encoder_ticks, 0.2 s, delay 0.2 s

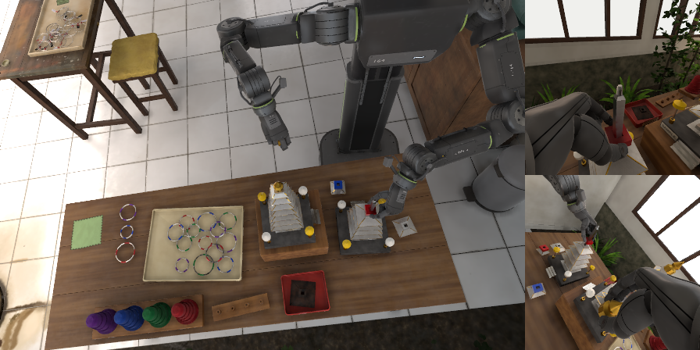R joints 126 107 -110 129 93 -71 -3, 372 -373 1172, 0 0 -100, 89 45 0, 18, tips 12 24 104, 19 54 105, 6 55 105, -9 36 47, -18 35 43. L joints 60 17 -77 93 29 -52 98, 553 -116 1041, 1 -65 -76, -100 -3 1, 15, tips 13 -20 104, 13 -57 105, 5 -37 53, -8 -35 47, -18 -36 43. Torso joints 845. Base. Camera 892 -304 2073, -41 -13 -90, -1 99 -14
3484,3267,799,3514,3111,1239,2016,18,12,24,104,19,54,105,6,55,105,-9,36,47,-18,35,43,2735,2246,1169,3109,2384,1461,3161,15,13,-20,104,13,-57,105,5,-37,53,-8,-35,47,-18,-36,43,845,0,0,2048

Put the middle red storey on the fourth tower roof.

3485,3267,800,3515,3112,1237,2016,3,13,36,101,18,48,103,6,49,102,-9,36,46,-18,34,43,2713,2243,1159,3089,2357,1487,3167,16,13,-19,104,13,-58,105,5,-37,53,-8,-35,47,-18,-36,43,844,0,0,2048
